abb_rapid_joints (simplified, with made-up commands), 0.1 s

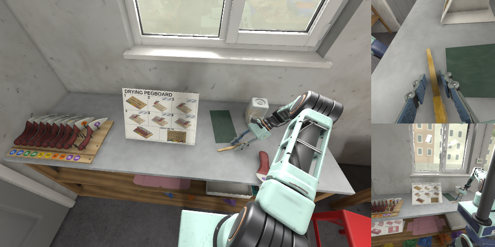R joints 31 75 7 64 22 77 30, 505 -97 24, -24 66 -71, 94 35 1, 36. Torso joints 407. Base. Head 6 49. Camera -2 143 761, 66 7 -75, 10 -99 0
MoveAbsJ [31.2,74.7,7.1,64.4,22.1,77.0,29.9], v10, fine, tool0;
g_MoveTo 35.7;
Set_torso [407.0];
Set_base [0.0,0.0,0.0];
Set_head [5.8,48.8];

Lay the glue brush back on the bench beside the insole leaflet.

g_MoveTo 9.1;
Set_base [0.0,-0.2,0.0];
Set_head [5.6,48.7];
